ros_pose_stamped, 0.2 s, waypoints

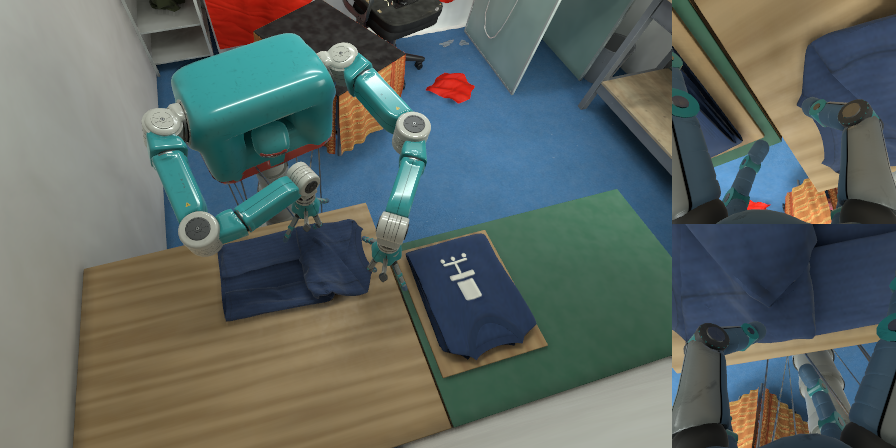R 330 -11 115, 1 -2 -100, -94 -35 0, 45, tips 0 -29 123, 96 0 108, 0 29 123, -94 0 111. L 568 117 114, 0 0 -100, 8 -100 0, 45, tips 0 29 124, 97 0 108, 0 -29 123, -95 0 110. Base. Camera 899 -229 1132, -44 25 -86, 49 87 0
right_pose: {position: {x: 0.3303, y: -0.0106, z: 0.1149}, orientation: {x: 0.822, y: -0.569, z: 0.007, w: 0.005}}
right_gripper: {position: 0.0448}
right_thumb: {thumb_x: 0.0000, thumb_y: -0.0294, thumb_z: 0.1232}
right_index: {index_x: 0.0960, index_y: 0.0000, index_z: 0.1084}
right_middle: {middle_x: 0.0000, middle_y: 0.0288, middle_z: 0.1231}
right_ring: {ring_x: -0.0936, ring_y: 0.0000, ring_z: 0.1109}
left_pose: {position: {x: 0.5683, y: 0.1170, z: 0.1142}, orientation: {x: -0.999, y: -0.042, z: 0.000, w: 0.001}}
left_gripper: {position: 0.0451}
left_thumb: {thumb_x: 0.0000, thumb_y: 0.0295, thumb_z: 0.1235}
left_index: {index_x: 0.0965, index_y: 0.0000, index_z: 0.1083}
left_middle: {middle_x: 0.0000, middle_y: -0.0291, middle_z: 0.1232}
left_ring: {ring_x: -0.0946, ring_y: 0.0000, ring_z: 0.1100}
base: {forward: 0.0000, left: 0.0000, turn_left: 0.000}

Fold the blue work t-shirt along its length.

right_pose: {position: {x: 0.3332, y: 0.0074, z: 0.1120}, orientation: {x: 0.858, y: -0.514, z: 0.007, w: 0.005}}
right_gripper: {position: 0.0447}
right_thumb: {thumb_x: 0.0000, thumb_y: -0.0295, thumb_z: 0.1232}
right_index: {index_x: 0.0960, index_y: 0.0000, index_z: 0.1083}
right_middle: {middle_x: 0.0000, middle_y: 0.0289, middle_z: 0.1231}
right_ring: {ring_x: -0.0965, ring_y: 0.0000, ring_z: 0.1080}
left_pose: {position: {x: 0.5717, y: 0.1060, z: 0.1103}, orientation: {x: -1.000, y: -0.025, z: -0.003, w: 0.002}}
left_gripper: {position: 0.0450}
left_index: {index_x: 0.0962, index_y: 0.0000, index_z: 0.1090}
left_middle: {middle_x: 0.0000, middle_y: -0.0292, middle_z: 0.1231}
left_ring: {ring_x: -0.0966, ring_y: 0.0000, ring_z: 0.1081}
base: {forward: 0.0004, left: 0.0001, turn_left: -0.002}
